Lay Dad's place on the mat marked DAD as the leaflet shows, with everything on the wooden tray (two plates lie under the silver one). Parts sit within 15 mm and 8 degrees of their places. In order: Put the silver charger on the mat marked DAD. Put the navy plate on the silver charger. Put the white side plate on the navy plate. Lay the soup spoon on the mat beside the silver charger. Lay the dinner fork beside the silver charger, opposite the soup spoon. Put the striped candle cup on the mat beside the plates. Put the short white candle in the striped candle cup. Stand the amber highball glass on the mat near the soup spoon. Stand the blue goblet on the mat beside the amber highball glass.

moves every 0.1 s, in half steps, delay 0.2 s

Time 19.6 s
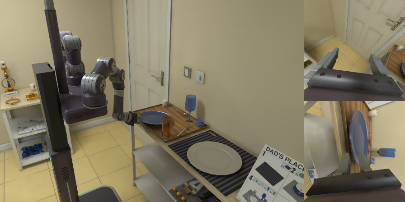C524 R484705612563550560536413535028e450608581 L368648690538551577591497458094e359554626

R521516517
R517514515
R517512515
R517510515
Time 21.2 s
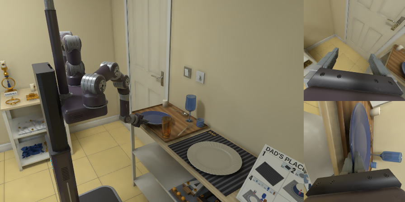C524 R493712620563548561533412534009e455615580 L368648690538551577591497458094e359554626

R502436500521500477500
R502422498517500481500
R504412494513500487500
R515410483511502489500
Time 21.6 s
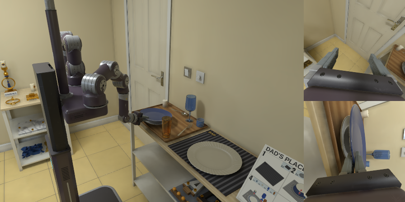C524 R493700620568535565525406524011e453611580 L369648690538551577591497458094e359554626

R528414468509504491500
R545424447506506492500
R559436430506508494500
R567448416504512494500
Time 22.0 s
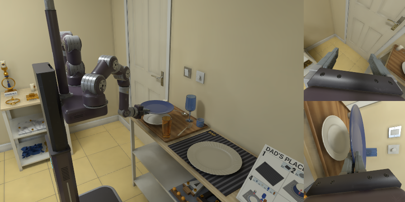C524 R499684614570530565522405521011e459597577 L368648690538551577591497458094e359554626

R572454410504514494500
R572462410504514494500
R574468410504514494500
R574474408502514494500
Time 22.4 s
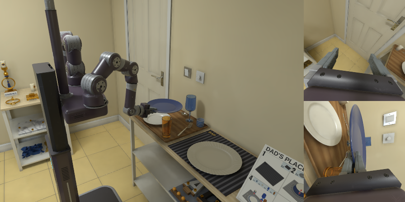C524 R513675597574529560523404519011e473589565 L369648690538551577591497458094e358554626

R574480404502514494500
R572488404504516496500
R572492406504516496500
R570496408502514494500
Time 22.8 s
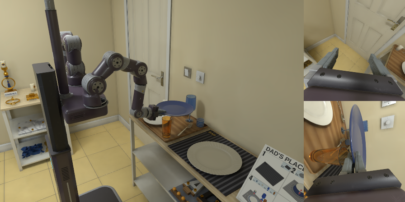C524 R528672578579530554525405517011e486586549 L369648690538551577591497458094e358554626

R570498406502512494500
R570502406502512494500
R568504408502512494500
R568508410502510494500
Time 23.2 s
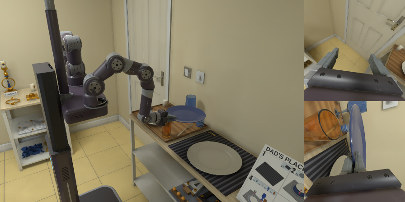C524 R544673559583530547526405515011e494587531 L369648690538551577591497458094e358554626

R566514410502510494500
R566520412
R566526414502508494500
R563532416
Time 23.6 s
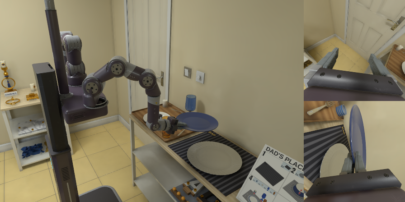C524 R558678541585530543526404514011e499592515 L369648690538551577591497458094e358554626

R559536418502506494500
R557540421
R555544427
R542552445500502498500
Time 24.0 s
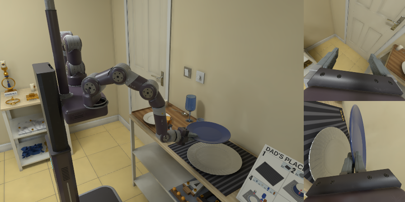C524 R572687524586530541527405513011e500604503 L369648690538551577591497458094e358554626

R526556462500502502500
R513554483498502506500
R504550494498502506500
R500548504498500506500
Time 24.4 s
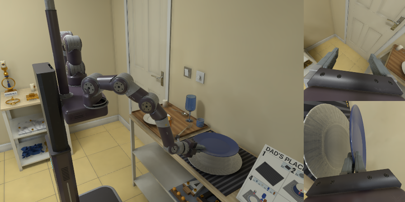C524 R579700514585535540532406515011e500617498 L369648690538551577591497458094e358554626

R498544506498500506500
R498530506496500506500
R498516506498500506500
R498504504500500502500
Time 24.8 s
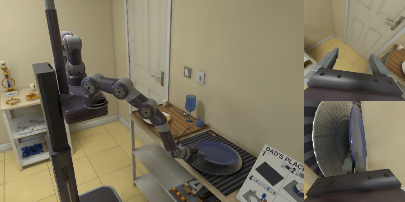C524 R580710514582544538540410519011e499624499 L369648690538551577591497458094e358554626

hold
hold
hold
R496486504505500490500
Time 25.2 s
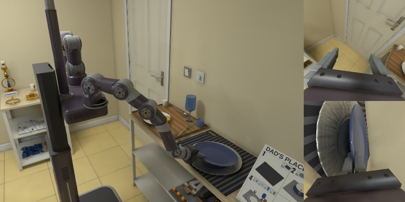C524 R580712514581546537542411520010e499625500 L369648690538551577591497458094e358554626

R494480508507500486500
R489482511
R485492513502498496500
R487502509500498502500
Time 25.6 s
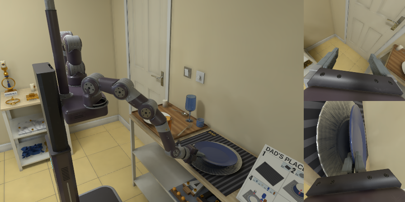C524 R579710516582542538538409518011e499624500 L369648690538551577591497458094e358554626

R494504504498500502500
hold
hold
hold
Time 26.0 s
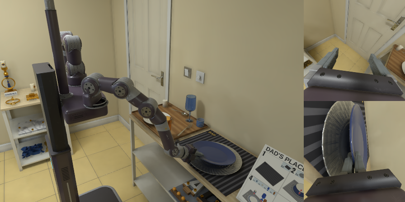C524 R577712517581545537541411519010e499623501 L369648690538551577591497458094e358554626

R500498500500500498522
hold
R498496502502500498500
hold
R496498500
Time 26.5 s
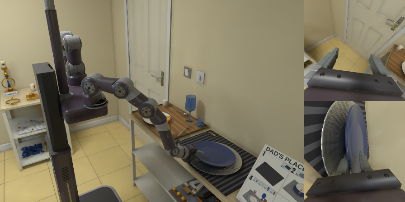C524 R578711517581545537541411520032e499624501 L369648690538551577591497458094e358554626

hold
hold
hold
R496498500495500510500
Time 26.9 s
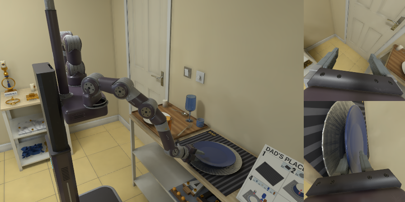C524 R578712517581545538541411519032e499624501 L369648690538551577591497458094e358554626

R496500500489500521500
R496498498486500527500
R492498498488500527500
R480498493491500517500
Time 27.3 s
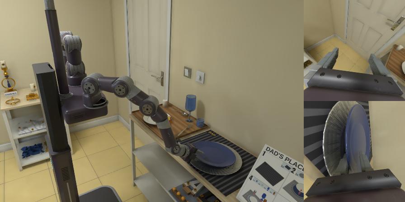C524 R577712517575556535551417524032e501618502 L369648690538551577591497458094e358554626

R469498486495500510500
R463496482
R461492484
R453486483
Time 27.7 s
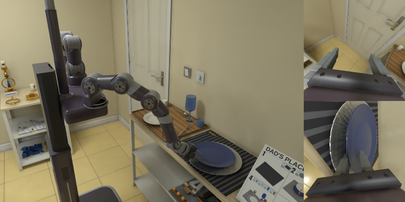C524 R572712514570564532558423527032e502612501 L369648690538551577591497458094e358554626

R445476487500498500488
R426474505500496500500
R408474524500494498500
R395474543502490496500
